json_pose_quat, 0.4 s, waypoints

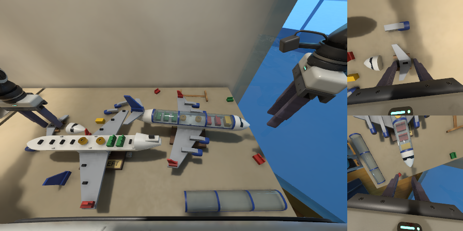R 382 -312 201, 0 0 -100, 87 -50 0, 45. L 485 590 26, 0 0 -100, -1 100 0, 59. Base. Head 0 49. Camera 148 0 475, 66 0 -75, 0 -100 0
{"right": {"position": [0.382, -0.312, 0.201], "rotation": [0.000, -0.865, -0.502, 0.001], "gripper": 0.045}, "left": {"position": [0.485, 0.590, 0.026], "rotation": [0.000, -0.003, 1.000, 0.000], "gripper": 0.059}, "base": [0.000, 0.000, 0.000], "head": [-0.001, 0.851]}

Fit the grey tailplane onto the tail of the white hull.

{"left": {"position": [0.484, 0.590, 0.026], "gripper": 0.036}, "head": [-0.002, 0.851]}
